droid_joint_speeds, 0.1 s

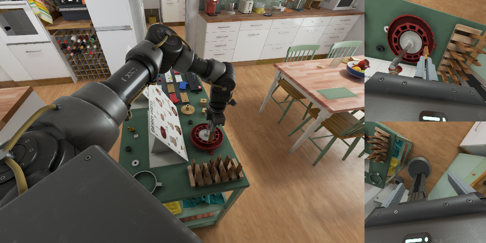R joints 136 38 -85 139 -81 49 -162, 321 -216 494, 0 0 -100, 0 -100 0, 110. L joints 97 22 -124 79 -60 13 -73, 596 245 161, 0 0 -100, -66 -75 0, 5. Torso joints 918. Base. Head 38 46. Camera 113 50 735, 54 43 -72, 62 -78 0

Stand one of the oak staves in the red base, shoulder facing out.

[0.00, 0.00, 0.00, 0.00, 0.00, 0.00, 0.00, 0.00, -0.01, -0.02, -0.01, -0.07, 0.00, 0.03, -0.04, 1.00, 0.000, 0.000, 0.000, 0.00, 0.00, 0.00]
